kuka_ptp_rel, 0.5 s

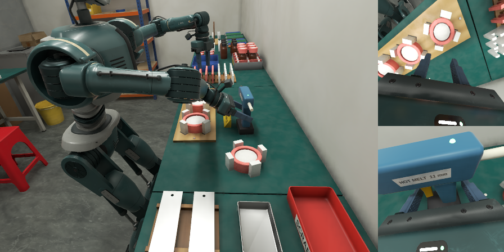R joints 85 3 -116 90 21 -77 -72, 561 42 75, 87 0 -49, 4 -100 7, 88. L joints 91 78 -82 116 -86 97 -8, 383 360 185, 2 -1 -100, 71 70 0, 46. Torso joints 371. Base. Camera 438 -745 513, -12 84 -52, 99 9 -8

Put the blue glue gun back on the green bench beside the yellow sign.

R: PTP_REL {A1 4.13, A2 1.43, A3 3.93, A4 15.52, A5 3.74, A6 -13.10, A7 1.61}
